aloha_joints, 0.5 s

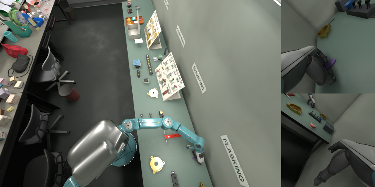R joints 18 77 22 123 96 -84 -2, 417 -362 169, 0 0 -100, 82 57 0, 96, tips 15 -12 123, 21 106 124, 4 106 125. L joints 87 51 -79 47 108 -54 -42, 658 442 -1, 0 0 -100, -88 47 -1, 16, tips 17 -26 107, 17 -69 107, 6 -43 74. Torso joints 225. Base. Camera 300 193 1168, -31 31 -90, 75 66 -3
[1.525, 0.884, -1.379, 0.817, 1.876, -0.937, -0.729, 0.16, 0.017, -0.026, 0.107, 0.017, -0.069, 0.107, 0.006, -0.043, 0.074, 0.316, 1.337, 0.387, 2.147, 1.669, -1.472, -0.030, 1.00, 0.015, -0.012, 0.123, 0.021, 0.106, 0.124, 0.004, 0.106, 0.125, 0.225, 0.000, 0.000, 0.000]

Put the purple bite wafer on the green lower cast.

[1.526, 0.880, -1.379, 0.808, 1.877, -0.941, -0.733, 0.09, 0.017, -0.031, 0.107, 0.018, -0.063, 0.108, 0.006, -0.044, 0.074, 0.317, 1.338, 0.386, 2.147, 1.670, -1.471, -0.029, 1.00, 0.015, -0.012, 0.123, 0.021, 0.106, 0.124, 0.004, 0.106, 0.125, 0.225, 0.000, 0.000, 0.000]
